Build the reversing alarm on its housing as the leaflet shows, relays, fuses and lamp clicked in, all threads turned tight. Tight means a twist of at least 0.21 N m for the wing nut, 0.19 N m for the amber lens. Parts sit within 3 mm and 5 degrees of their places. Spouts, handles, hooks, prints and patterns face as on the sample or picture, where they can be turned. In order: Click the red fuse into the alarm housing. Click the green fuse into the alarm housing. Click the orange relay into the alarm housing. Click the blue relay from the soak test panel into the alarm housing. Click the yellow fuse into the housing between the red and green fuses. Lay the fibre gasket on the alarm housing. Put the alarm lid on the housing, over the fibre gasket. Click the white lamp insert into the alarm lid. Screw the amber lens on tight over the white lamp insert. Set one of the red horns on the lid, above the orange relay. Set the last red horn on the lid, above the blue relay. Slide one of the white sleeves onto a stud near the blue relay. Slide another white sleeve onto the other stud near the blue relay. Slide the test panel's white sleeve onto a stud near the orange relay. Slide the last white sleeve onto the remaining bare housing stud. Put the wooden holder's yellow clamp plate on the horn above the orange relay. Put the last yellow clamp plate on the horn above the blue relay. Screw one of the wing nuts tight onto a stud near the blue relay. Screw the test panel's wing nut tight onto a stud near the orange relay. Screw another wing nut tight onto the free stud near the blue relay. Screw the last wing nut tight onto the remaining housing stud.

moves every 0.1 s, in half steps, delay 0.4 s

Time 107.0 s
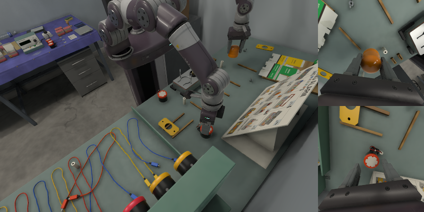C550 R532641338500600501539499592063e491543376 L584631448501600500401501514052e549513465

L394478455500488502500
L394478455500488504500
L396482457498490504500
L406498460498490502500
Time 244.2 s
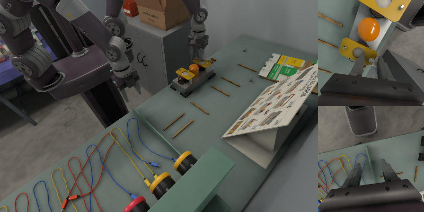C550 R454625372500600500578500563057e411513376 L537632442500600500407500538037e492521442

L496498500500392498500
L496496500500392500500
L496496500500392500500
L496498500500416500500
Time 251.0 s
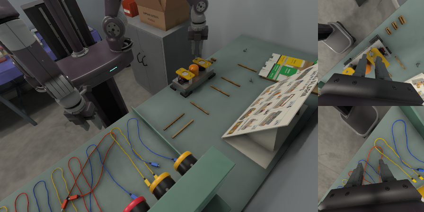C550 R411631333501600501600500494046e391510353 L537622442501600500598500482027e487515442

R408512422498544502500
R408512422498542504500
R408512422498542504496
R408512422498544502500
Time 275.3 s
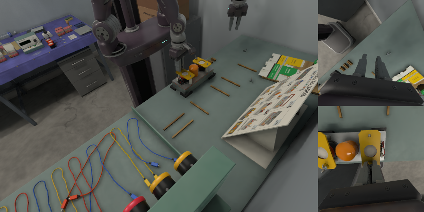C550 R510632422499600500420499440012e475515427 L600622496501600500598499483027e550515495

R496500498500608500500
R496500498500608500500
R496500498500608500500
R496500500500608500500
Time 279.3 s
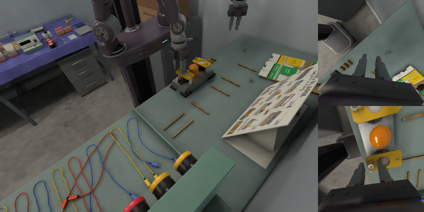C550 R510632422499600500576501435037e475515426 L600622496501600500598499483027e550515495

R496498500500392500500
R498498500500392500500
R498498500500392500500
R498498500500392500500
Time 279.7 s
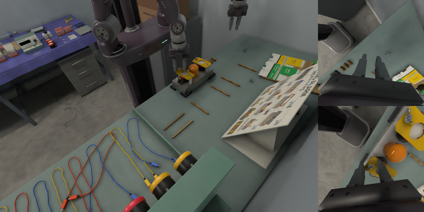C550 R510632422499600500599501513037e475515426 L600622496501600500598499483027e550515495

R498500500500392500500
R498500500500392500500
R496498500500392500500
R496498500500392500500
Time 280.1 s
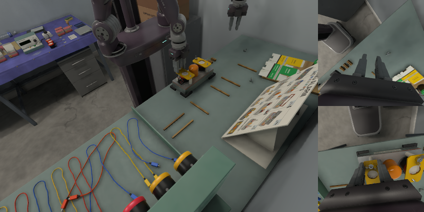C550 R510632422499600500558500582037e475515426 L600622496501600500598499483027e550515495

R498498500500394500500
R498498500500392500500
R498500500500392500500
R496500500500392500500
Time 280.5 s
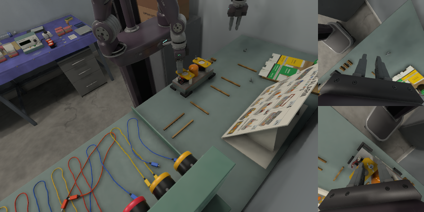C550 R510632422499600500479500598037e475515427 L600622496501600500598499483027e550515495

R496498500500392500500
R498498500500392500500
R498498500500392500500
R498498500500392498500
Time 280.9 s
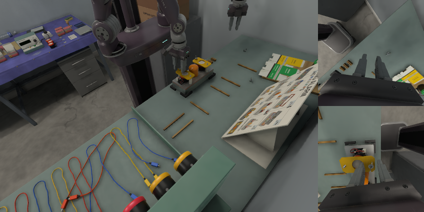C550 R510632422499600500414499551037e475515427 L600622496501600500598499483027e550515495

R496498500500392498500
R496500500500392500500
R498500500500392500500
R498498500500400500500
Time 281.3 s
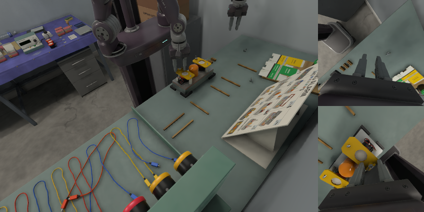C550 R510632422499600500404499471037e475515427 L600622496501600500598499483027e550515495

R498498500500438500500
R498498500500478500500
hold
R498498500500500500463
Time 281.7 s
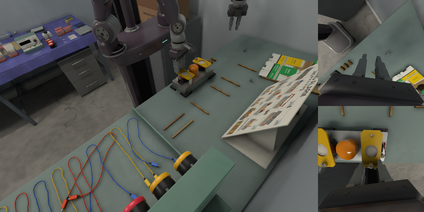C550 R510632422499600500454499411037e475515427 L600622496501600500598499483027e550515495

hold
hold
hold
R496500500502508498500
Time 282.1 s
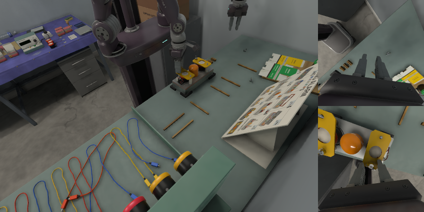C550 R510632422499600500464499407024e475515427 L600622496501600500598499483027e550515495

R496500500502546498500
R496500500500588500500
R496500500500606500500
R496500500500608500500
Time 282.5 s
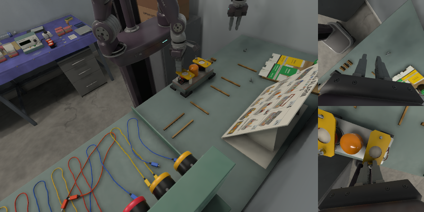C550 R510632422499600500461500408013e475515427 L600622496501600500598499483027e550515495

R496502500500606500500
R496502500500608500500
R496500500500608500500
R496500500500610500500
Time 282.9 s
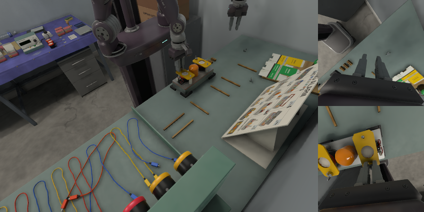C550 R510632422500600500409500458013e475515427 L600622496501600500598499483027e550515495

R496500500502610500500
R496502500502608500500
R496500500500608500500
R496500500500608500500
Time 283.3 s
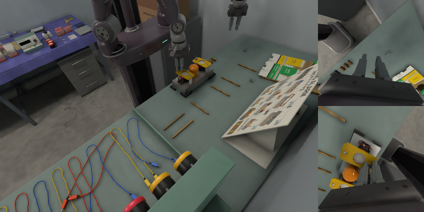C550 R510632422499600500408500538013e475515427 L600622496501600500598499483027e550515495

R496500500500608500500
R496500500500608500500
R496502500500608500500
R496502500500608500500
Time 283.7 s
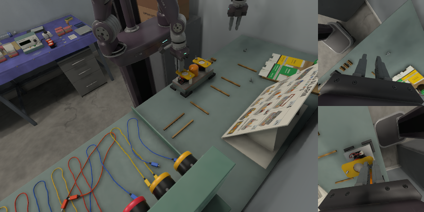C550 R510632422499600500466500594013e475515427 L600622496501600500598499483027e550515495

R496500500500608500500
R496500500500608500500
R496500500500608500500
R496500500500610500500
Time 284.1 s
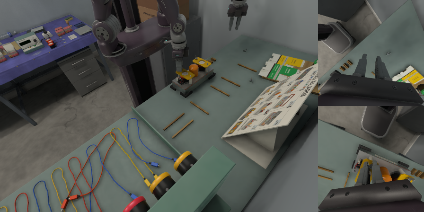C550 R510632422499600500546500589013e475515426 L600622496501600500598499483027e550515495

R496502500500608500500
R496502500500608500500
R496500500500608500500
R496500500500608500500
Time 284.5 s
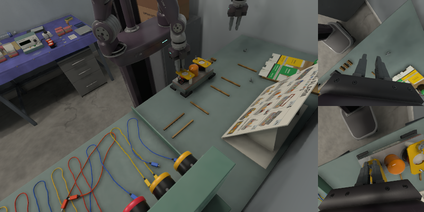C550 R510632422499600500596501526013e475515426 L600622496501600500598499483027e550515495

R496500500500608500500
R496500500500608500500
R496502500500610500500
R496502500500602500500
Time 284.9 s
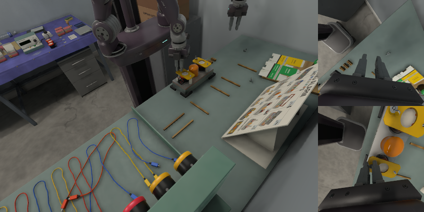C550 R510632422499600500585501447013e475515426 L600622496501600500598499483027e550515495

R496502500500562500500
R496500500500522500500
hold
hold
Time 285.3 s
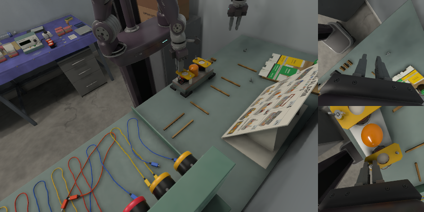C550 R510632422499600500520500402013e475515426 L600622496501600500598499483027e550515495

R496500500500498500525
hold
hold
hold
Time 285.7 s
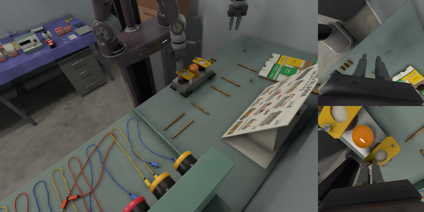C550 R510632422500600500510500401013e475515426 L600622496501600500598499483027e550515495

R500498500500492500500
R500498500500454500500
R498498500500412500500
R496498500500396500500
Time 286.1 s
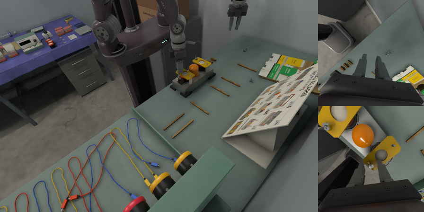C550 R510632422499600500511500401038e475515426 L600622496501600500598499483027e550515495

R496498500500392500500
R498498500500392500500
R498498500500392498500
R498500500502392500500
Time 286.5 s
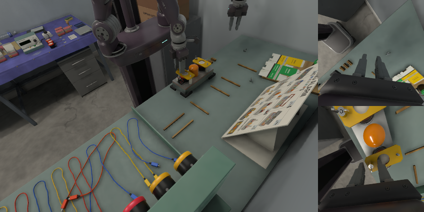C550 R510632422499600500561501421038e475515426 L600622496501600500598499483027e550515495

R496500500500392500500
R498498500500392500500
R498498500500392500500
R498498500500392500500
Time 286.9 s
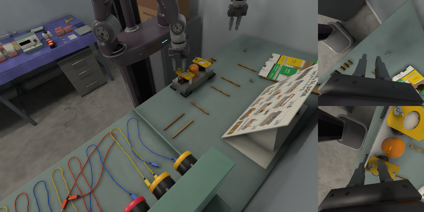C550 R510632422499600500600501492038e475515426 L600622496501600500598499483027e550515495

R496498500500392500500
R496498500500392500500
R498500500500392500500
R498500500500392500500
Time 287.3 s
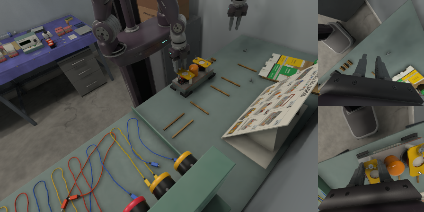C550 R510632422499600500573501568038e475515426 L600622496501600500598499483027e550515495

R498498500500392500500
R496498500500392500500
R496498500500392500500
R498498500500390500500
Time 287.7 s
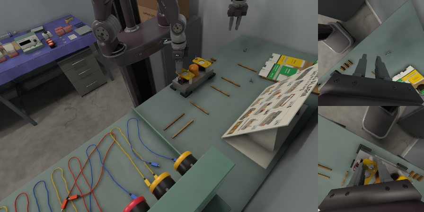C550 R510632422499600500500500600038e475515426 L600622496501600500598499483027e550515495

R498498500500392500500
R498500500500392500500
R496500500500392500500
R496498500500392500500
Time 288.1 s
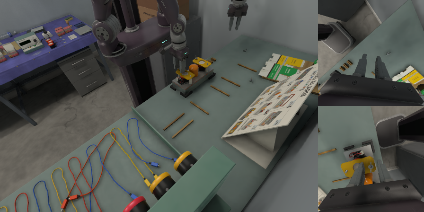C550 R510632422499600500426499567038e475515426 L600622496501600500598499483027e550515495

R498498500500390498500
R498498500500392498500
R498498500500392500500
R498498500500392500500
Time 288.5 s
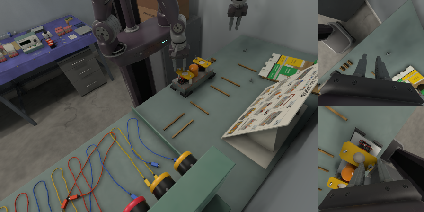C550 R510632422499600500400499492038e475515427 L600622496501600500598499483027e550515495

R498500500500400500500
R496500500500438500500
R496498500500478500500
hold
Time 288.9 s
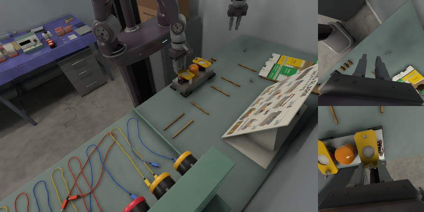C550 R510632422499600500439499421038e475515427 L600622496501600500598499483027e550515495

R498498500500502500463
hold
hold
hold
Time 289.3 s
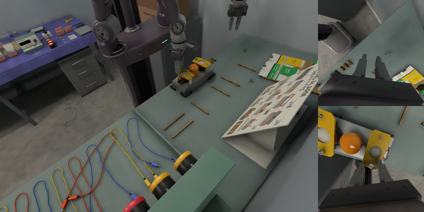C550 R510632422499600500464499407038e475515427 L600622496501600500598499483027e550515495

R498500500500506498500
R498500500500546498500
R498500500500588500500
R498502500500604500500
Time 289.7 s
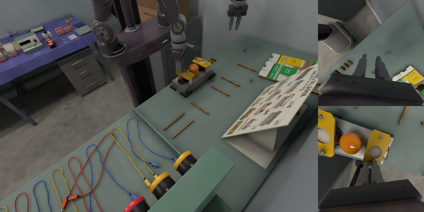C550 R510632422499600500463499407013e475515427 L600622496501600500598499483027e550515495

R498502500500606500500
R496502498500608500500
R496502498500608500500
R496502498500608500500
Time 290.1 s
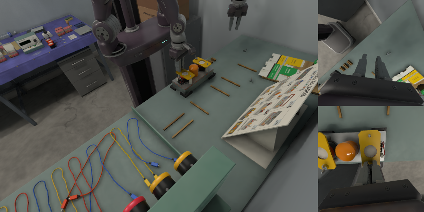C550 R510632422499600500420499440012e475515427 L600622496501600500598499483027e550515495

R496502498500608500500
R496502498500608500500
R496502498500610500500
R496502500500610500500
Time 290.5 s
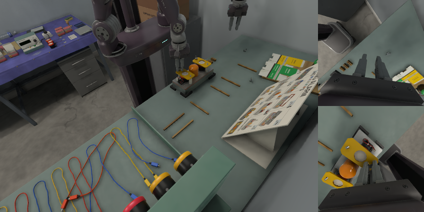C550 R510632422499600500402499518012e475515426 L600622496501600500598499483027e550515495

R496502500500608500500
R496502500500608500500
R496502500500608500500
R496502500500608500500
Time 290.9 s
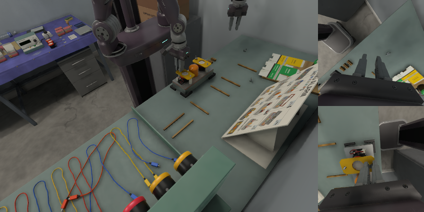C550 R511632422499600500447499585012e475515426 L600622496501600500598499483027e550515495

R496502500500608500500
R496502500500608500500
R496502500500610500500
R496502500500608500500
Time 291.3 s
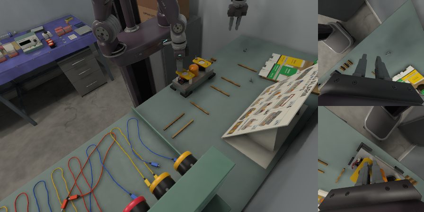C550 R511632422499600501526500597012e475515426 L600622496501600500598499483027e550515495

R496502500500608500500
R496502500500608500500
R496502500500608502500
R496502500500608502500
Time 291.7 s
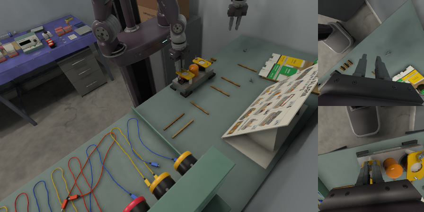C550 R511632422499600501589500546012e475515426 L600622496501600500598499483027e550515495

R496502500500608500500
R496502500500608500500
R496502500500608500500
R498502500500608500500
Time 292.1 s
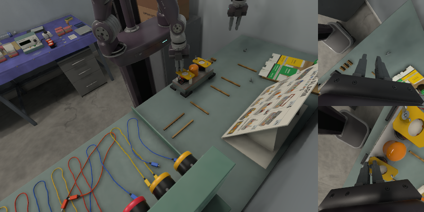C550 R510632422499600501594501466012e475515426 L600622496501600500598499483027e550515495

R498502500500600500500
R498502500500562500500
R498502500500522500500
hold
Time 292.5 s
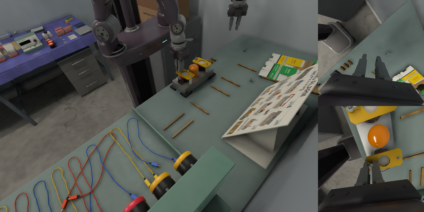C550 R510632422500600500538500407012e475515426 L600622496501600500598499483027e550515495

hold
R498502500500498500525
hold
hold
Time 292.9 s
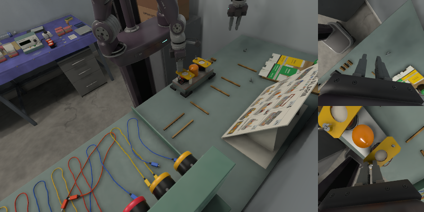C550 R510632422500600500511500401012e475515426 L600622496501600500598499483027e550515495

hold
R496498500500492500500
R496496500500454500500
R498496500500414500500
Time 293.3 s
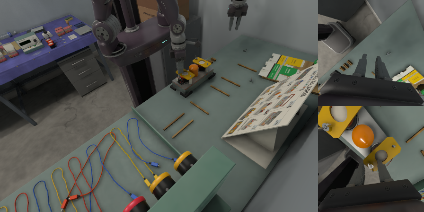C550 R511633422500600500511500401037e475515426 L600622496501600500598499483027e550515495

R498498500500396500500
R498500500500392500500
R496498500500392500500
R496498500500392500500
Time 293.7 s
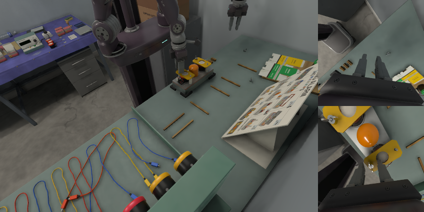C550 R510632422499600500544500410037e475515426 L600622496501600500598499483027e550515495

R498498500500392500500
R498500500502392500500
R498500500502392500500
R498498500500392500500
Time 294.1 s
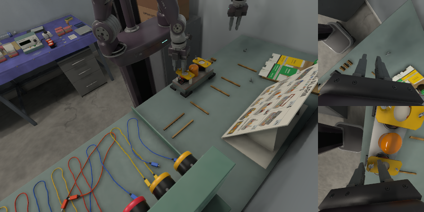C550 R510632422499600500596501471037e475515426 L600622496501600500598499483027e550515495

R496498500500392500500
R496498500500390500500
R496498500500392500500
R498498500500392500500
